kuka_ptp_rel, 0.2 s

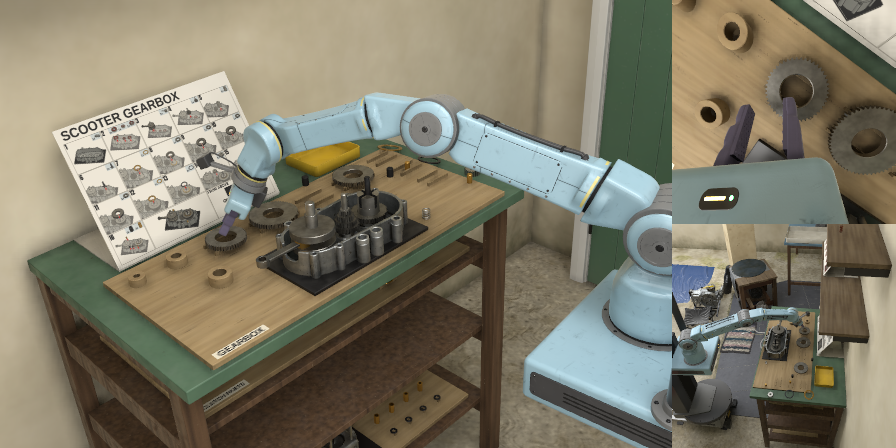R joints -11 68 16 40 -15 50 141, 822 258 79, 41 34 -85, 64 -77 0, 35. Torso joints 491. Camera -304 1112 847, 60 -62 -50, -75 -66 -8

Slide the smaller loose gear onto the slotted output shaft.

PTP_REL {A1 -0.47, A2 1.52, A3 -0.23, A4 -1.92, A5 -0.02, A6 0.39, A7 -0.19}
